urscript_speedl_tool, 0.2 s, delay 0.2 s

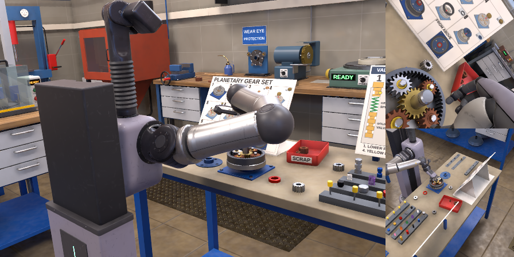R 180 369 1208, 0 100 -1, 67 1 74, 25, tips 13 13 104, 12 65 106, 5 36 62, -8 34 55. Base. Camera 1268, -2 24 97, 100 6 0

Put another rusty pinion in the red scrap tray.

speedl(in_tool([0.000, -0.001, 0.014, 0.00, 0.00, 0.00]), a=5)
rq_move(177)
set_thumb([0.000, 0.000, 0.000])
set_index([0.000, 0.000, 0.000])
set_middle([0.000, 0.000, 0.000])
set_ring([0.000, 0.000, 0.000])
set_base([0.000, 0.000, 0.00])
